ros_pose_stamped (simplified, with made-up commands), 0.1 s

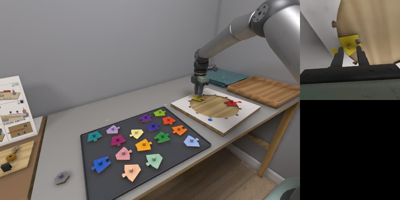R 640 -266 51, 1 0 -100, -97 25 0, 32. Base. Camera 95 323 437, 79 -39 -47, -47 -88 -7
pose: {position: {x: 0.6396, y: -0.2657, z: 0.0512}, orientation: {x: -0.614, y: 0.789, z: -0.001, w: 0.003}}
gripper: {position: 0.0315}
base: {forward: 0.0000, left: 0.0000, turn_left: 0.000}

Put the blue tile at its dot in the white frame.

pose: {position: {x: 0.6308, y: -0.2327, z: 0.0752}, orientation: {x: -0.607, y: 0.795, z: -0.001, w: 0.003}}
